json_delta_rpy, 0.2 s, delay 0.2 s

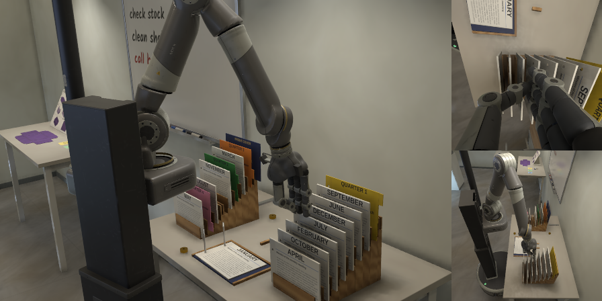R 306 -326 252, 23 -6 -97, 94 -25 23, 0, tips 0 -5 172, 30 11 189, 0 13 189, -30 11 189. Base. Camera -889 -1151 861, 71 64 -28, 66 -75 -6

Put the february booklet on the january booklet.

{"arm": {"position": {"x": -0.7, "y": -0.5, "z": -1.1}}}
